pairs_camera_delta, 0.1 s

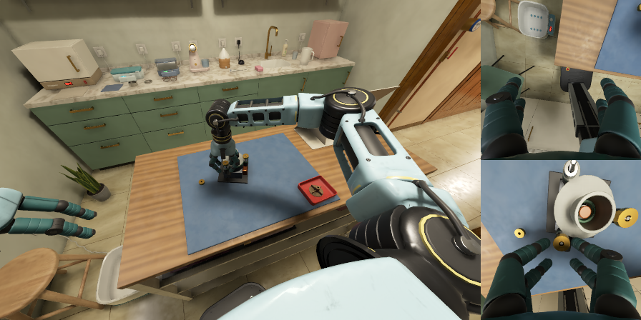R -58 23 613, 0 68 73, 100 -5 6, 29, tips 18 -23 131, 19 23 131, -19 22 131, -19 -22 131. L -329 134 261, 0 69 73, 88 -35 33, 112, tips 19 66 131, 19 -66 131, -19 -66 131, -19 66 131. Base. Head -28 47. Camera 578, 0 -69 -73

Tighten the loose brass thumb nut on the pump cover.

R: position x=+6 y=+0 z=+1 rotation rx=+0.0 ry=-11.5 rz=-12.3 grip=-1 thumb thumb_x=+0 thumb_y=+0 thumb_z=+0 index index_x=+0 index_y=+0 index_z=+0 middle middle_x=+0 middle_y=+0 middle_z=+0 ring ring_x=+0 ring_y=+0 ring_z=+0 | L: position x=+0 y=+0 z=+0 | base forward=+0 left=+0 turn_left=+0.0 | head pan=+0.2 tilt=+0.0
